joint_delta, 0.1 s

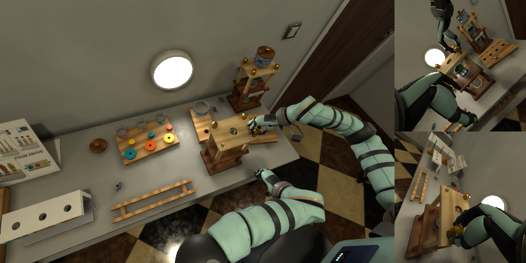R joints 67 56 -37 106 100 -95 50, 522 -147 349, 0 0 -100, 81 58 0, 16, tips 12 24 104, 21 51 105, 5 53 104. L joints 112 40 -82 128 97 -97 132, 364 -26 334, 0 0 -100, -97 25 0, 40, tips 12 -3 105, 12 -75 105, 6 -36 62. Torso joints 287. Base. Camera 390 287 965, 37 -34 -87, -58 -81 7

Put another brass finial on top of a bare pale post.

R490498499503489507497486t501510497i499494498m500495498 L500500500500500500500501t500500500i500499500m500500500 B500500500
